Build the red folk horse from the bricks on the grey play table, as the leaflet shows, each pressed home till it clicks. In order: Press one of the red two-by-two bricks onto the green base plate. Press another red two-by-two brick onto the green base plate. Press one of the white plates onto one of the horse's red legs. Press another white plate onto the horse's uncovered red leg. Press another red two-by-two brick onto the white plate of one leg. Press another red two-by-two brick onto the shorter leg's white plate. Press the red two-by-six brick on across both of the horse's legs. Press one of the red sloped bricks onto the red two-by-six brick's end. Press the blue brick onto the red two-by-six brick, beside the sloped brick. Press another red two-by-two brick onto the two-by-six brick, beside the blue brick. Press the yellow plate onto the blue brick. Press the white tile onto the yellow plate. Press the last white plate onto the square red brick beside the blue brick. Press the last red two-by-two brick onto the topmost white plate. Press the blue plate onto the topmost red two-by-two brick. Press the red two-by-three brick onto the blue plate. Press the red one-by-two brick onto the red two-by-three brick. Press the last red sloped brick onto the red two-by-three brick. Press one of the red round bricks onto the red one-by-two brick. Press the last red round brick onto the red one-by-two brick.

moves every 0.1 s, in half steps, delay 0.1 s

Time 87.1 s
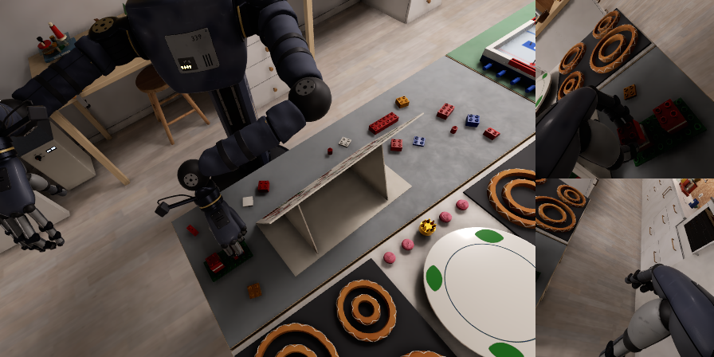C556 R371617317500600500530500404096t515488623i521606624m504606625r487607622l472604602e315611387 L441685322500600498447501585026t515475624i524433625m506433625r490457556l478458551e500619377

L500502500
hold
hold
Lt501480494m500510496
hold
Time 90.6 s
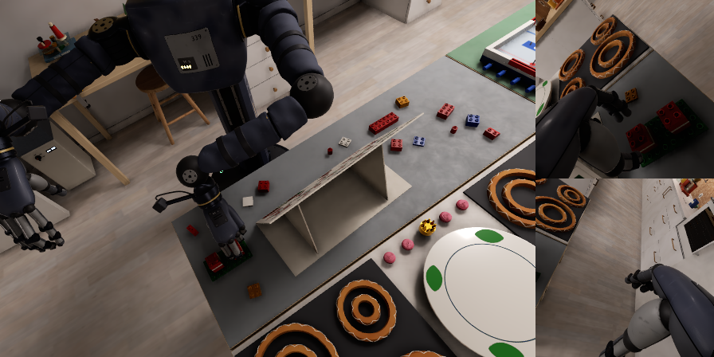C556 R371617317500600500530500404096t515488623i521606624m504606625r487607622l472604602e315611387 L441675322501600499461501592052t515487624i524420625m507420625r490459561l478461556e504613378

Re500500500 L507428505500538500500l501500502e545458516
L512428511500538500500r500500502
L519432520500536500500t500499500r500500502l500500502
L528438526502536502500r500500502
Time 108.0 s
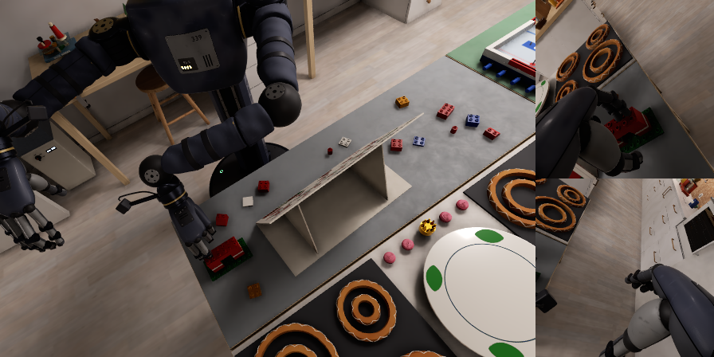C556 R371617317500600500530500404096t515488623i521606624m504606625r487607622l472604602e315612387 L422676321500600500448500586052t515487624i523420625m506420625r490460566l478461560e483617374

L500484502
L500468500
L502448500
L502434500
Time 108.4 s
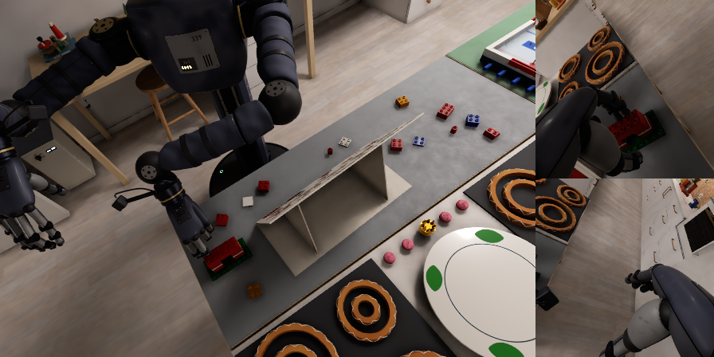C556 R371617317500600500530500404096t515488623i521606624m504606625r487607622l472604602e315612387 L422667321500600500448500586052t515487624i523420625m506420625r490460566l478461560e484614374

L500432500
L498440502
L500456502
L500470500
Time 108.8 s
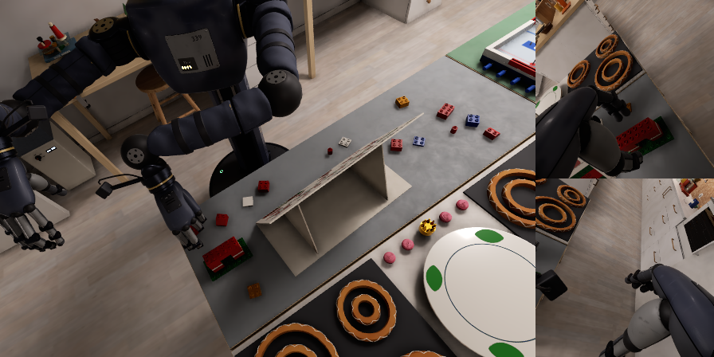C556 R371617317500600500530500404096t515488623i521606624m504606625r487607622l472604602e315612387 L422656322500600500448500586052t515487624i523420625m506420625r490460566l478461560e484608374

L500486500
hold
hold
Le500492500
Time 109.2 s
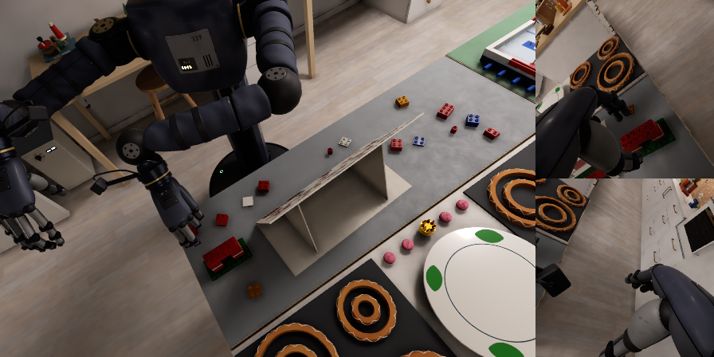C556 R371617317500600500530500404096t515488623i521606624m504606625r487607622l472604602e315612387 L422655322500600500448500586052t515487624i523420625m506420625r490460566l478461560e484607374

Le500468502
Le496454503
Le495450505
Le493444507
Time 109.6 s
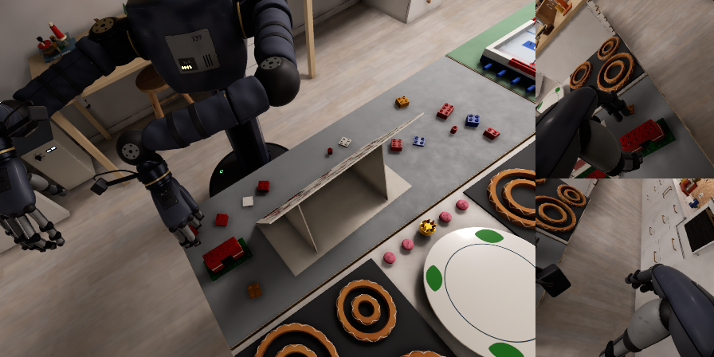C556 R371617317500600500530500404096t515488623i521606624m504606625r487607622l472604602e315611387 L422655322500600500448500586052t515487624i523420625m506420625r490460566l478461560e484599375

Le489450508
hold
L500498500
hold
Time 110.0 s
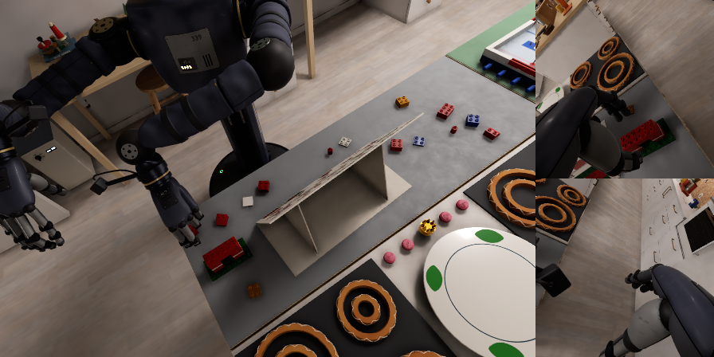C556 R371617317500600500530500404096t515488623i521606624m504606625r487607622l472604602e315612387 L422654322500600500448500586052t515487624i523420625m506420625r490460566l478461560e482592376

hold
hold
L504500518500496500500
L511502535500492500500
L517504548500480500500e510490503
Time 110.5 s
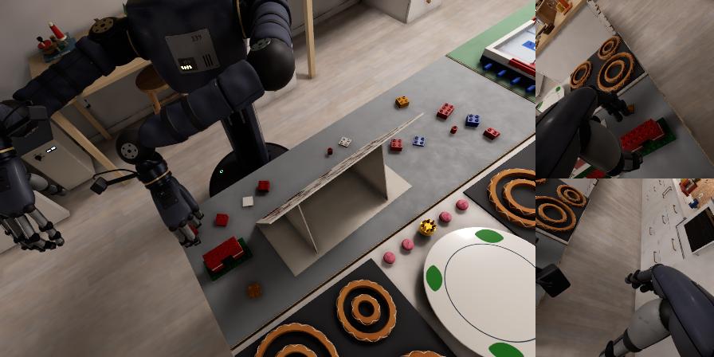C556 R371617317500600500530500404096t515488623i521606624m504606625r487607622l472604602e315612387 L423655324500600500447500584052t515487624i523420625m506420625r490460566l478461560e484592376

L520510556500470500500
L522524558500466500500
L526542555502464500500
L533560548502464500500
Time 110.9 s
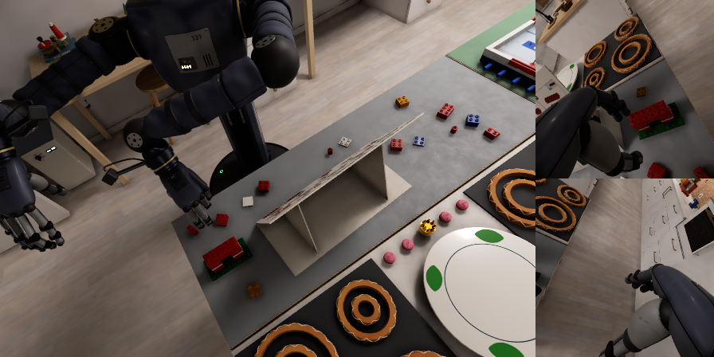C556 R371617317500600500530500404096t515488623i521606624m504606625r487607622l472604602e315611387 L427658336500600499429500571052t515487624i523420625m506420625r490460566l478461560e485593375

L536574541502466500500e509540495
L535578535502466500500e505542495
L528574530500464498500
L516568526500464498500
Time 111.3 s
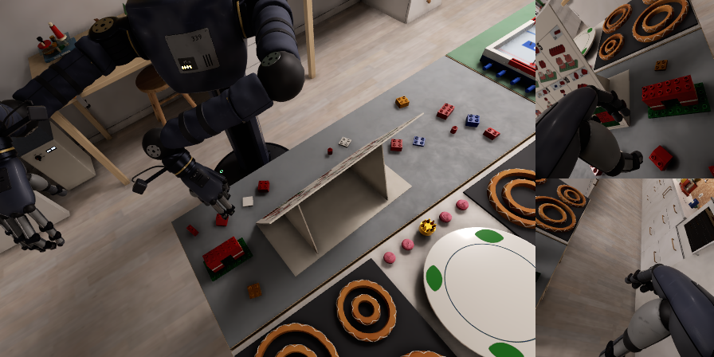C556 R371617317500600500530500404096t515488623i521606624m504606625r487607622l472604602e315611387 L435674345500600500413500549052t515487624i523420625m506420625r490460566l478461560e486603374

L501558520500466500500
L479540511500466500500
L460524506500468500500
L460514502502474500500
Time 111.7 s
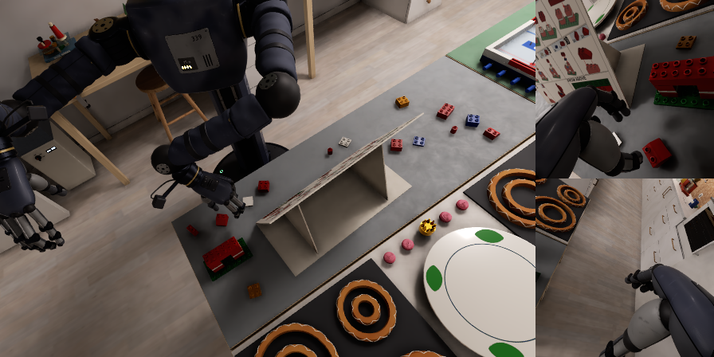C556 R372617317500600500530500404096t515488623i521606624m504606625r487607622l472604602e315611387 L433685348500600500403500525052t515487624i523420625m506420625r490460566l478461560e479613374

L470510500500484500500
L486506500
L496502501500498502500
hold
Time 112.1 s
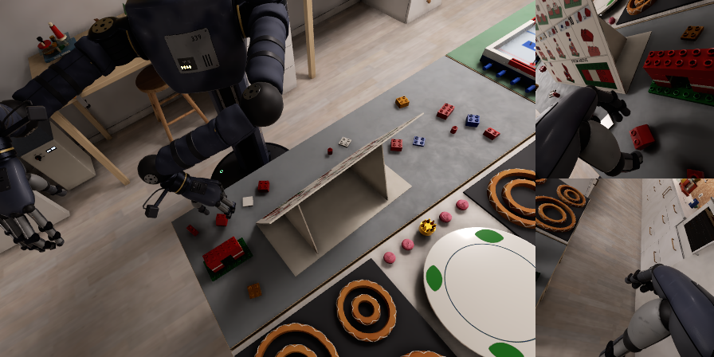C556 R371617317500600500530500404096t515488623i521606624m504606625r487607622l472604602e315611387 L427687348500600500401500515052t515487624i523420625m506420625r490460566l478461560e474615374

L502500500500500500500
hold
L500500500
L500508498t500495500i500505500m500505500e502518502
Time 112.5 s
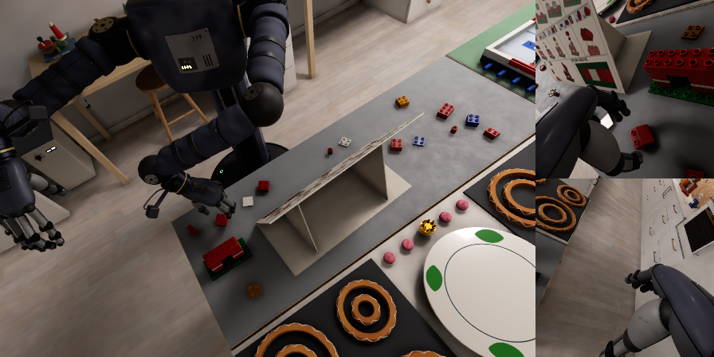C556 R371617317500600500530500404096t515488623i521606624m504606625r487607622l472604602e315611387 L427687348500600500401500514052t515487624i523420625m506420625r490460566l478461560e474615374

L500522498e503536504
L500532498m500505500e503542506
L500536498t500496500i500504500m500505500e497546506
L500530500t500496500i500504500m500505500e499536506
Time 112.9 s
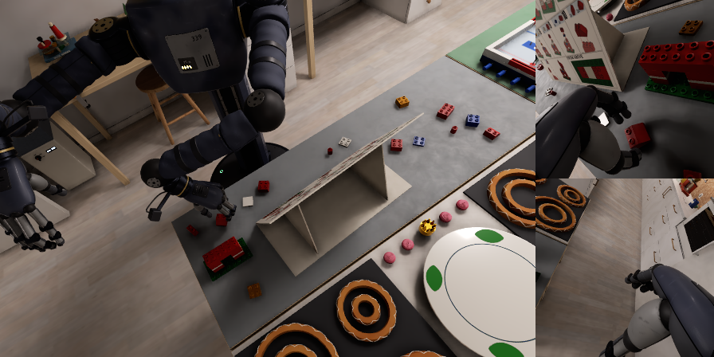C556 R371617317500600500530500404096t515488623i521606624m504606625r487607622l472604602e315612387 L427694348500600500401500514042t515482624i523425625m506426625r490460566l478461560e474624375

L498518502t500496500i500504500m500505500e499522504
L498508500t500496500i500504500m500505500
L500502500t500496500i500504500m500505500
Lt500496500i500504500m500505500
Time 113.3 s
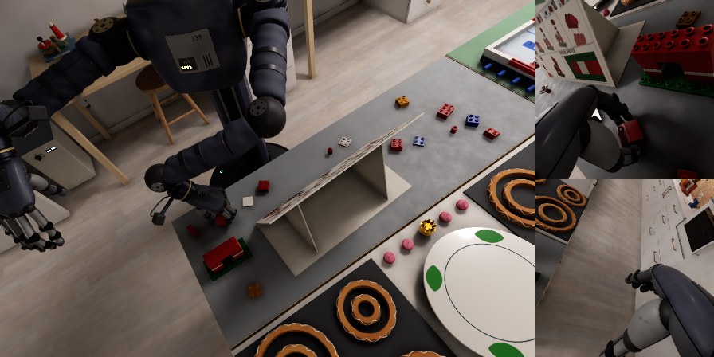C556 R371617317500600500530500404096t515488623i521606624m504606625r487607622l472604602e315612387 L427696348500600500401500514032t515478624i523430625m506432625r490460566l478461560e474627376

Lt500496500i500504500m500502500
Lt500501500i500504501m500500499
Lt500498499i500499500m500502499
Lt500491498i500502499m500506498r500500499l501500499
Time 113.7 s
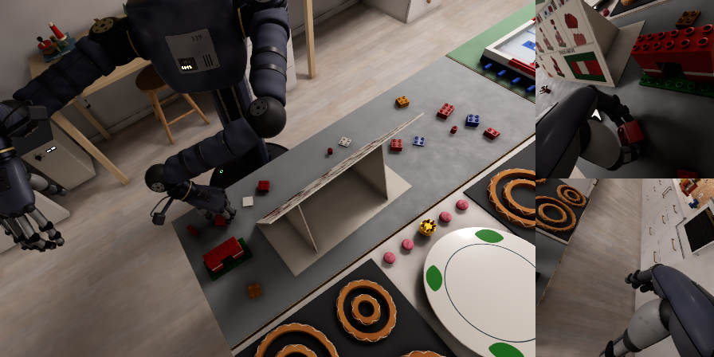C556 R371617317500600500530500404096t515488623i521606624m504606625r487607622l472604602e315612387 L427696348500600500401500514030t515478625i524433626m506433625r490460566l478461560e474627376

Lt501482496i499505498m500509498r500500497l501500497
Lt502478494i499509497m500510496
Lm499510496r500500497l501500497
Lt501480495i499509498m499511496r500500497l501499497
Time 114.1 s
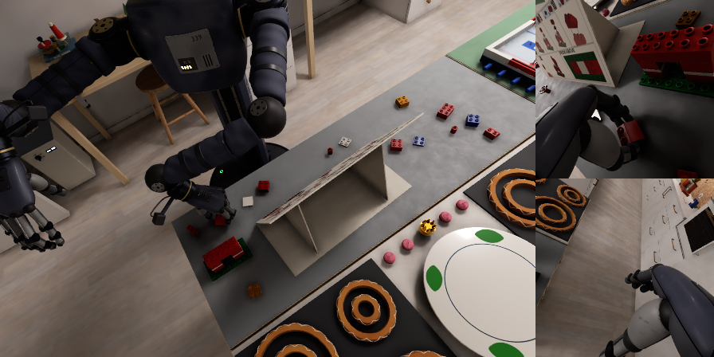C556 R371617317500600500530500404096t515488623i521606624m504606625r487607622l472604602e315612387 L427696348500600500401500514026t516475624i523433625m507434625r490460563l479461557e474627376

Lr500500497
L500498500r500500497l500500498
L502488498500504500500r500500497l500500498
L503474494500508500500
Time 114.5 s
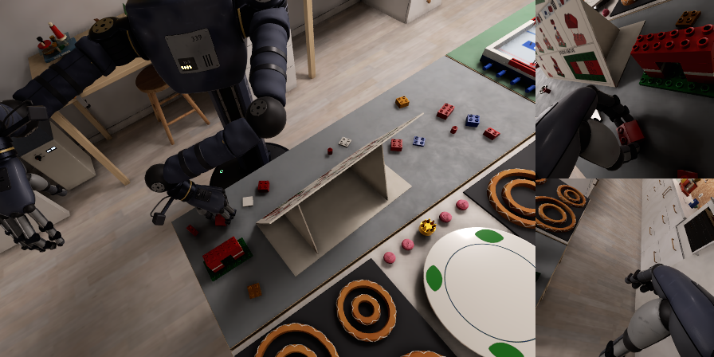C556 R371617317500600500530500404096t515488623i521606624m504606625r487607622l472604602e315612387 L427696348500600500401500515026t515475624i523433625m506434625r490460560l479461554e474626376

L505474481500516500500
L513488464500526500500r500499498l500499499
L510490454500534500500
L497474452500536500500
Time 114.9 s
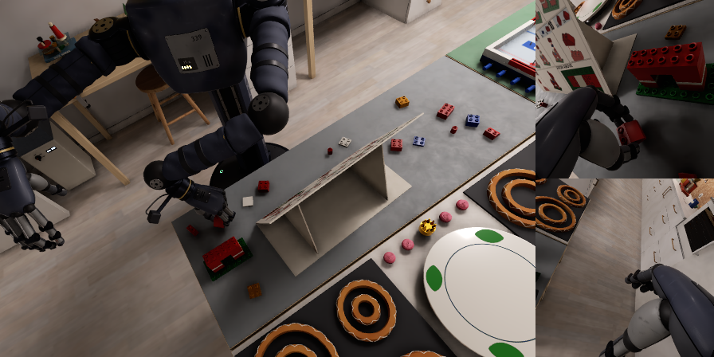C556 R371617317500600500530500404096t515488623i521606624m504606625r487607622l472604602e315612387 L429692342500600500405500530026t515475624i523433625m506434625r491460558l479460552e477622375

L480454460498536500500r499499499l500499499
L466436472498536500500e491450495
L464428473498536498500e492448497
L474430459498536498500r500498499e498452498
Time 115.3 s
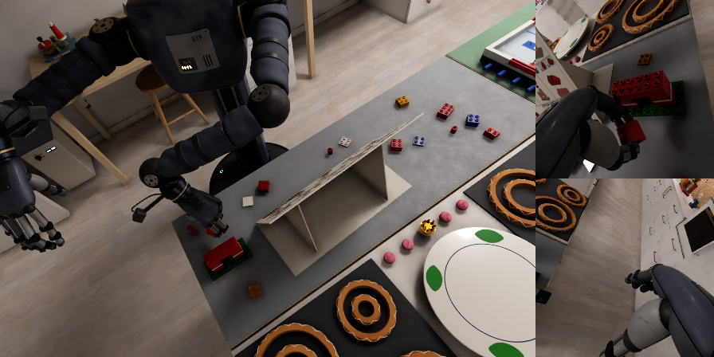C556 R371617317500600500530500404096t515488623i521606624m504606625r487607622l472604602e315612387 L424681334500600500416500555026t515475624i523433625m506434625r490459557l478459551e476612374

L492448445500536500500e512462500
L513474436500536502500e526474500
L526496438498536500500
L529508444498536500500
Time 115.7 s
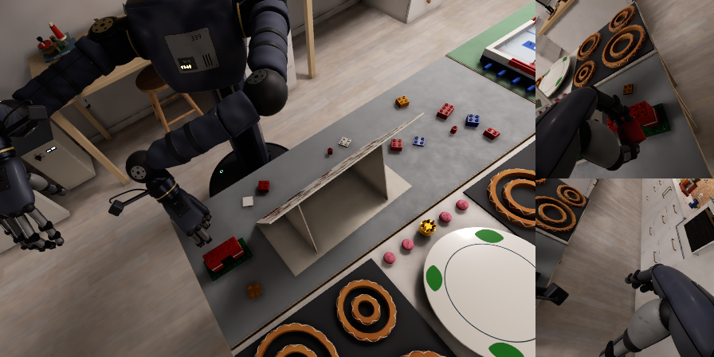C556 R371617317500600500530500404096t515488623i521606624m504606625r487607622l472604602e315612387 L424672320501600499437501578026t515475624i523433625m506434625r490457556l478459551e480606374

L522514457498532500500
L513518476498522500500
L505518491500512500500
L500512498
